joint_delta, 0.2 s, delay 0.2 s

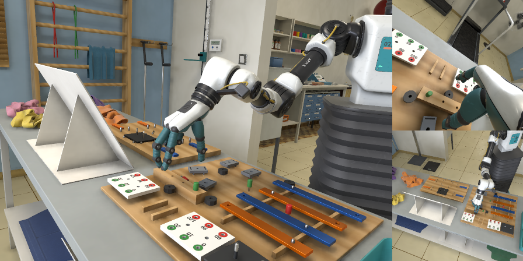R joints 40 30 67 8 -73 28, 584 -534 89, 0 0 -100, 77 -63 0, 90, tips 15 -6 124, 23 97 127, 7 100 125, -10 40 66, -21 39 59. Torso joints 332. Base. Camera 1178 -341 315, -94 -26 -24, -28 96 7

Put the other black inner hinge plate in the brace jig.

R499502501503500500499t500501500i500504498m500500500r500500500l500500500 B582551524
